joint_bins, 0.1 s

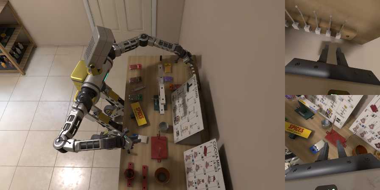R joints 91 93 -79 109 -62 58 -59, 445 -353 217, 55 52 -66, 83 -44 34, 26. L joints 89 49 -99 54 72 -45 37, 679 476 92, 63 23 -74, -35 94 -1, 26. Torso joints 280. Base. Camera 641 -757 1402, -18 51 -84, 96 28 -4

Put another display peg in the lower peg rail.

128 128 128 128 128 128 128 61 125 127 129 125 129 131 125 60 128 128 128 128
